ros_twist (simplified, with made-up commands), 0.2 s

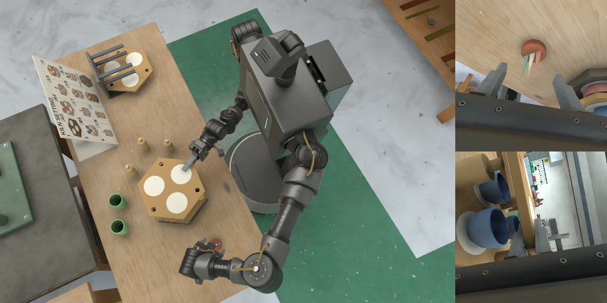R 457 59 183, 84 54 -2, 2 0 100, 12. L 462 372 80, -33 -27 -91, 64 -77 0, 76. Base. Camera 420 487 1495, -11 -31 -94, -93 37 -2

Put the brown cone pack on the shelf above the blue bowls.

right_twist: {linear: {x: -0.002, y: 0.004, z: -0.048}, angular: {x: 0.01, y: -0.05, z: 0.00}}
right_gripper: {position: 0.000}
left_twist: {linear: {x: -0.018, y: -0.017, z: -0.135}, angular: {x: 0.00, y: 0.00, z: 0.00}}
left_gripper: {position: 0.076}
cmd_vel: {linear: {x: 0.000, y: 0.000}, angular: {z: 0.00}}
